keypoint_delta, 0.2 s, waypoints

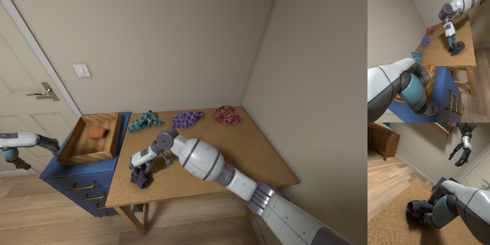R -209 656 364, -14 99 -3, -98 -14 -17, 10, tips 23 45 151, 30 76 154, 6 76 154. L -607 503 338, -2 100 -1, -71 -2 -70, 74, tips 21 -11 153, 30 -105 155, 6 -105 155. Base. Head -6 41. Camera 1506, 0 66 75, 100 0 0

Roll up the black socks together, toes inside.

R474492496524498505544507508t501519493i499486495m500493497 L500500500497501497503501503t500500500i500500500m500500500 B500500500
